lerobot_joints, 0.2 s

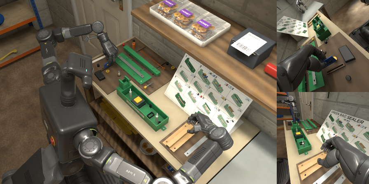R joints 106 65 -81 77 138 -79 -30, 522 -301 951, -28 43 -86, 64 75 17, 35, tips 15 22 124, 21 72 125, 4 72 125, -12 73 122, -28 74 109. L joints 119 83 -99 104 125 -77 -60, 424 351 873, 0 0 -100, -19 98 0, 0, tips 15 -39 124, 23 -52 125, 7 -52 126, -10 -41 57, -21 -41 52. Torso joints 150. Base. Camera -15 -746 2000, 32 55 -77, 86 -51 0
{"right_j1.pos": 106.0, "right_j2.pos": 65.2, "right_j3.pos": -81.1, "right_j4.pos": 76.9, "right_j5.pos": 138.5, "right_j6.pos": -79.2, "right_j7.pos": -29.6, "right_grip.pos": 36, "right_thumb_x.pos": 14.9, "right_thumb_y.pos": 21.9, "right_thumb_z.pos": 124.0, "right_index_x.pos": 21.0, "right_index_y.pos": 71.7, "right_index_z.pos": 125.1, "right_middle_x.pos": 4.1, "right_middle_y.pos": 71.7, "right_middle_z.pos": 125.3, "right_ring_x.pos": -12.4, "right_ring_y.pos": 72.8, "right_ring_z.pos": 121.7, "right_little_x.pos": -27.5, "right_little_y.pos": 74.2, "right_little_z.pos": 109.4, "left_j1.pos": 118.8, "left_j2.pos": 82.6, "left_j3.pos": -98.7, "left_j4.pos": 103.6, "left_j5.pos": 125.4, "left_j6.pos": -77.3, "left_j7.pos": -59.9, "left_grip.pos": 0, "left_thumb_x.pos": 15.3, "left_thumb_y.pos": -38.7, "left_thumb_z.pos": 123.8, "left_index_x.pos": 23.3, "left_index_y.pos": -51.7, "left_index_z.pos": 125.0, "left_middle_x.pos": 6.7, "left_middle_y.pos": -52.2, "left_middle_z.pos": 125.6, "left_ring_x.pos": -9.6, "left_ring_y.pos": -41.2, "left_ring_z.pos": 57.2, "left_little_x.pos": -21.4, "left_little_y.pos": -40.7, "left_little_z.pos": 52.0, "t1.pos": 150.4, "forward.pos": 0.0, "left.pos": 0.0, "turn_left.pos": 0.0}

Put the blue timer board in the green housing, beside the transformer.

{"right_j1.pos": 106.1, "right_j2.pos": 65.2, "right_j3.pos": -81.0, "right_j4.pos": 76.9, "right_j5.pos": 138.5, "right_j6.pos": -79.3, "right_j7.pos": -29.4, "right_grip.pos": 36, "right_thumb_x.pos": 15.0, "right_thumb_y.pos": 21.6, "right_thumb_z.pos": 124.0, "right_index_x.pos": 21.0, "right_index_y.pos": 71.9, "right_index_z.pos": 125.2, "right_middle_x.pos": 4.1, "right_middle_y.pos": 71.9, "right_middle_z.pos": 125.3, "right_ring_x.pos": -12.5, "right_ring_y.pos": 72.7, "right_ring_z.pos": 121.8, "right_little_x.pos": -27.5, "right_little_y.pos": 74.2, "right_little_z.pos": 109.4, "left_j1.pos": 124.5, "left_j2.pos": 74.1, "left_j3.pos": -103.5, "left_j4.pos": 102.9, "left_j5.pos": 126.1, "left_j6.pos": -72.3, "left_j7.pos": -52.2, "left_grip.pos": 0, "left_thumb_x.pos": 16.3, "left_thumb_y.pos": -54.1, "left_thumb_z.pos": 118.1, "left_index_x.pos": 21.6, "left_index_y.pos": -44.6, "left_index_z.pos": 122.0, "left_middle_x.pos": 5.4, "left_middle_y.pos": -42.0, "left_middle_z.pos": 120.0, "left_ring_x.pos": -10.6, "left_ring_y.pos": -42.2, "left_ring_z.pos": 56.2, "left_little_x.pos": -21.4, "left_little_y.pos": -41.7, "left_little_z.pos": 51.0, "t1.pos": 149.6, "forward.pos": 0.0, "left.pos": 0.0, "turn_left.pos": 0.0}
